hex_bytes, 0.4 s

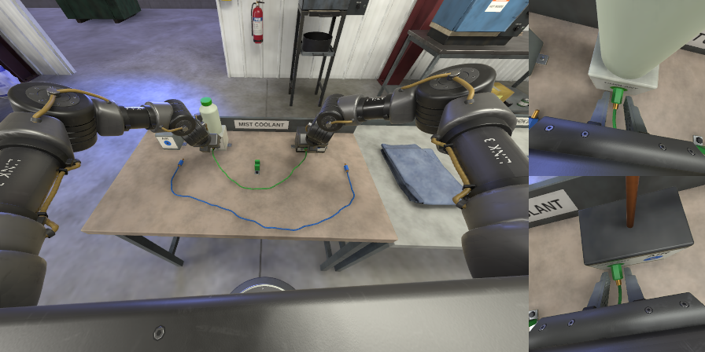R 187 549 578, 0 86 51, 100 0 0, 26. L -231 552 589, 3 83 55, 100 0 -5, 26. Camera 607, 0 80 61, 100 0 0

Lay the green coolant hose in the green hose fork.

7B37CD58983B7B67689E87ED7EE6AE7FF800801AA2
